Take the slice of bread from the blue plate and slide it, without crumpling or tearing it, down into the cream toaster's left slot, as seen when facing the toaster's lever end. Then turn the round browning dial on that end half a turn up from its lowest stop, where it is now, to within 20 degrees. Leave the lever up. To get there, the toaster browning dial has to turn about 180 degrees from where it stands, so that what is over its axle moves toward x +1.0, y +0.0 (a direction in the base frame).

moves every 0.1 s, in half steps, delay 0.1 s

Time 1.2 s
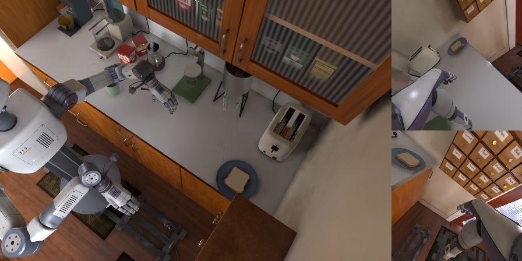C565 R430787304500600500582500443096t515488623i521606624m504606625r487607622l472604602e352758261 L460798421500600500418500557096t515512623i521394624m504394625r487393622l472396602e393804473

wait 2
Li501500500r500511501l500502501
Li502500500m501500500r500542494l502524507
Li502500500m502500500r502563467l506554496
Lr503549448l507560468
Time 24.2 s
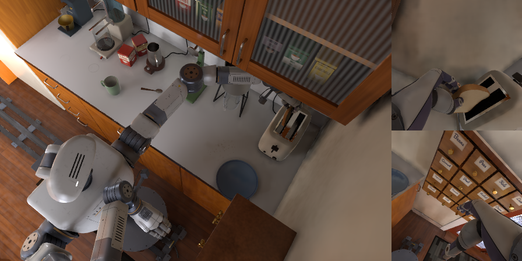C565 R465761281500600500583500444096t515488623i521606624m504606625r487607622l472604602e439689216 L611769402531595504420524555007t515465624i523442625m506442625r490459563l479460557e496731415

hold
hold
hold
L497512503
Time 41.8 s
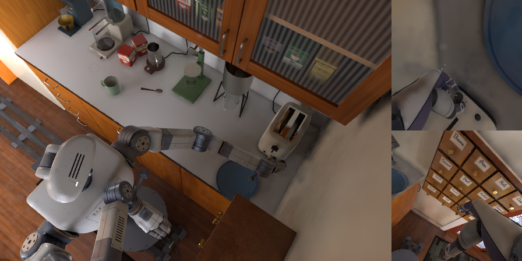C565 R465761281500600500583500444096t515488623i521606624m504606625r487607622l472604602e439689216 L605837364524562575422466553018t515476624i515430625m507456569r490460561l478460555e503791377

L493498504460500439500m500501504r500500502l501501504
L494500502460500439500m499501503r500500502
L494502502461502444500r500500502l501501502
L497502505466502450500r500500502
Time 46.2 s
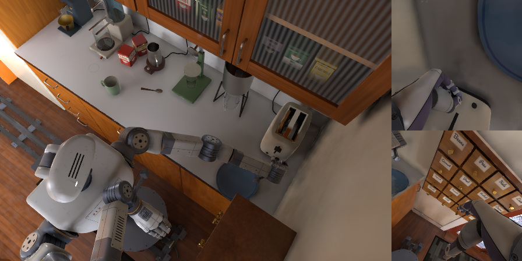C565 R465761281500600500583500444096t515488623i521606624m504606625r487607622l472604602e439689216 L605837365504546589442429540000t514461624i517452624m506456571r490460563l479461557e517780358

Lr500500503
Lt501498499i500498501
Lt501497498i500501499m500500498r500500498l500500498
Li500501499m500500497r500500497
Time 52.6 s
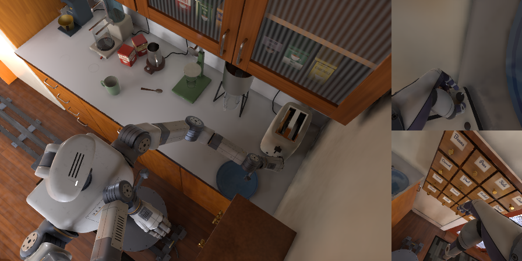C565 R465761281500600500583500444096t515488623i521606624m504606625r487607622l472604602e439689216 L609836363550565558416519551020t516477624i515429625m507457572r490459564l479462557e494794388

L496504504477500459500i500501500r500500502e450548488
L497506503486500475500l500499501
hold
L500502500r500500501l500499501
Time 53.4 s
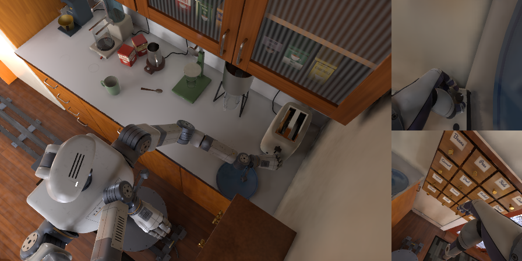C565 R465761281500600500583500444096t515488623i521606624m504606625r487607622l472604602e439689216 L609837363563560550422541548015t516474624i515432625m507456574r490460566l479461559e486801386

Lt500496500i500504500
Lt499496500i500504500
L501500501501500501500t499501500i500505500
Li500505500
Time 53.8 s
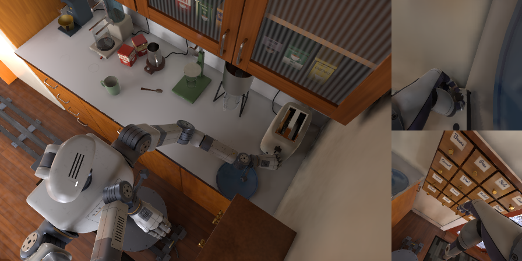C565 R465761281500600500583500444096t515488623i521606624m504606625r487607622l472604602e439689216 L609837364562560550422540548011t516472624i515437625m507456574r490460566l479461559e487800386

Lt499500500i500501500
Lt500487497i501510497m500500499r500500499l500500499
Lt501475492i503520492m500500497r500500497l501500498
L501500501501500501500t502468488i505528487l501499497
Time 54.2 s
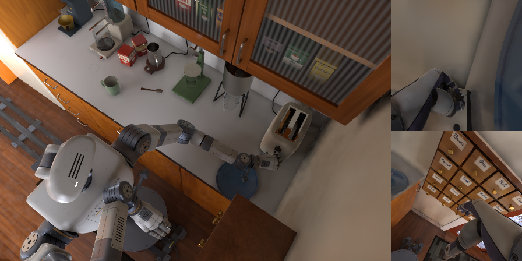C565 R465761281500600500583500444096t515488623i521606624m504606625r487607622l472604602e439689216 L609837364562560551422540548008t516471624i515439625m507456573r490460565l479461558e487800386

L503498500506500513500t502473490i505525489m500500497r500500497
L504498499515500526500t502476492i504522491m500500497r500500497l501500497
L506498498522500534500t502474490i505525489m500500497r500500497l500500498
L506498498524500540500t501470487i505527487m500500497r500500497l500500498
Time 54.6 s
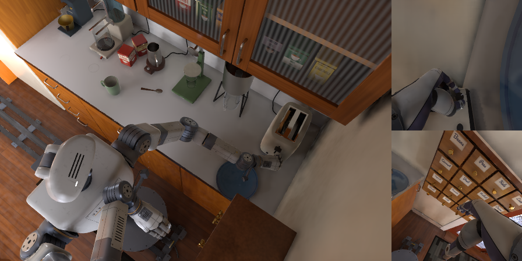C565 R465761281500600500583500444096t515488623i521606624m504606625r487607622l472604602e439689216 L609836363552564557417522551008t517471624i516440625m507456569r490460561l479461555e493794388

L504500499526500544500m500500497r500500497l500500498
L504500499526500544500m500500497l500499498
L506500498523498538500t501471488m500500497r500499497l500499498
L504500499519500531500
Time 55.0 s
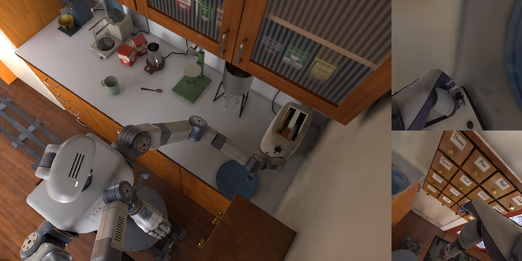C565 R465761281500600500583500444096t515488623i521606624m504606625r487607622l472604602e439689216 L609837363532565569415487552007t517470624i517439625m507456565r490459558l479460552e503787383

L501500499510500518500m500499498l500499499
Lt500479492i503521491m500499498r499499499l500499499
Lt500482494i502518493
Lt499488497i500512496r499499499l500499499
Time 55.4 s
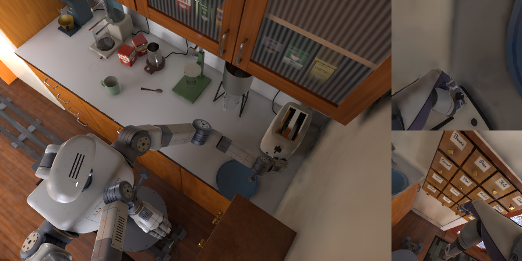C565 R465761281500600500583500444096t515488623i521606624m504606625r487607622l472604602e439689216 L609836363527564572417478551008t517469624i518438625m507455563r490458556l478459551e506786380

L500500500t499485495i500516494r500498499
Lt500491498i501510497r500499500
Lt500497499i501503499
L500498500t501501500i501499500r500501500l500501501
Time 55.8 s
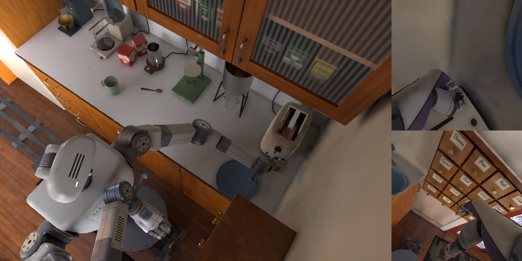C565 R465761281500600500583500444096t515488623i521606624m504606625r487607622l472604602e439689216 L609837363527564572417478551009t516470624i517437625m507455563r490457556l478458550e506786380

L499498499t501502500i501497500r500501500
L499500496t500504500i500495500
L492500485t499516500i500483500m500501505r500501504l500500501
L482498473499500501500t499518500i499481500m500501506l501502505
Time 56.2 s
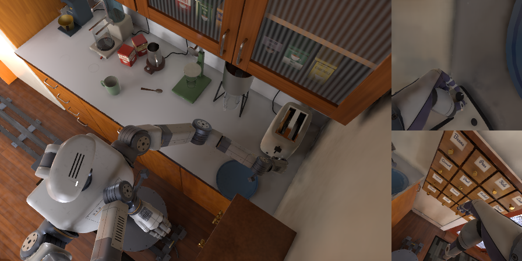C565 R465761281500600500583500444096t515488623i521606624m504606625r487607622l472604602e439689216 L609836362527564572417478551020t516477624i517429626m507455564r490458557l478459551e506786380

L470486466493500501500t499514500i499487500m500500506r500501507l501501504
L458470465486498502500i498495500m499500506l501502504
L447448470476498503500m499501505r500501505l501501503
L441434475469496501500r500500502
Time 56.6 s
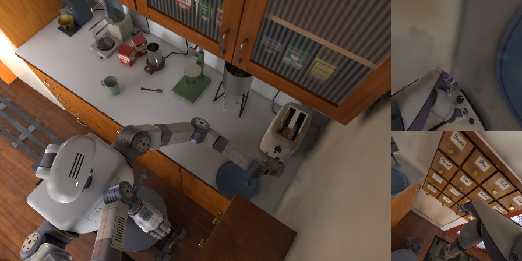C565 R465761281500600500583500444096t515488623i521606624m504606625r487607622l472604602e439689216 L600830354526571565417482552040t515491624i515416626m506456572r490460564l479461557e502787385

L438428478464496502500m500500502r500500502l500500502
L439428479464496502500
L445432480467496502500l500500501e480472550
L450442480471496504500
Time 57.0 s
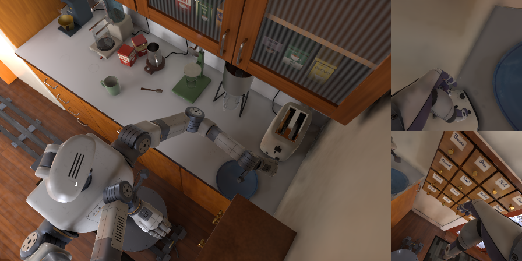C565 R465761281500600500583500444096t515488623i521606624m504606625r487607622l472604602e439689216 L587816349524585546415495553040t515491624i515416626m506456574r490460566l478461559e497782397

L464456486479498503500
L476472491486498502500
L489486496
hold
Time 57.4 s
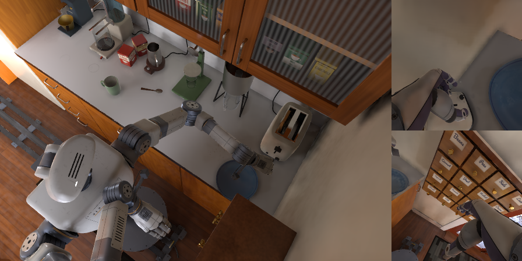C565 R465761281500600500583500444096t515488623i521606624m504606625r487607622l472604602e439689216 L581809346523590537415500552040t515491624i515416626m506456574r490460566l478461559e495780401

L500500500499500501500
hold
hold
hold
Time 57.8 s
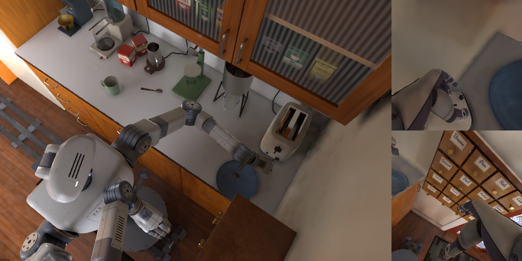C565 R465761281500600500583500444096t515488623i521606624m504606625r487607622l472604602e439689216 L581809346522591536415500552040t515491624i515416626m506456574r490460566l478461559e495780401

hold
hold
hold
hold
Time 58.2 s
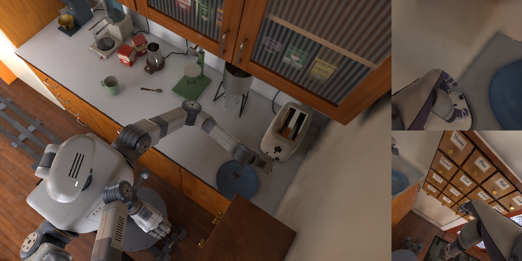C565 R465761281500600500583500444096t515488623i521606624m504606625r487607622l472604602e439689216 L581809346522591536415500552040t515491624i515416626m506456574r490460566l478461559e495780401

hold
hold
hold
hold
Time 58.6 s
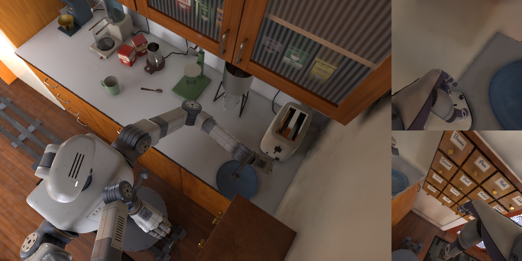C565 R465761281500600500583500444096t515488623i521606624m504606625r487607622l472604602e439689216 L581809346522591536415500552040t515491624i515416626m506456574r490460566l478461559e495780401

hold
hold
hold
hold
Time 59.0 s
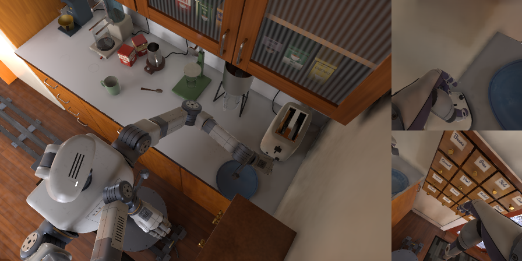C565 R465761281500600500583500444096t515488623i521606624m504606625r487607622l472604602e439689216 L581809346522591536415500552040t515491624i515416626m506456574r490460566l478461559e495780401

done
